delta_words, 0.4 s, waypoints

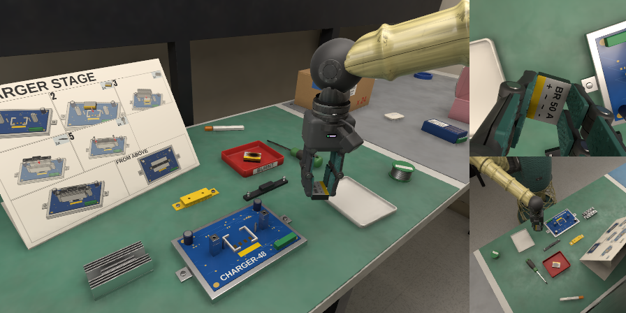R 180 345 490, 3 100 -2, -100 3 -1, 33. Base. Camera 440, 1 51 86, 100 -3 0

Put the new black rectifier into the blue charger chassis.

R left 96 up 5 near 51 tipnear 2 cw 33 tipright 1 close 10 B500500500
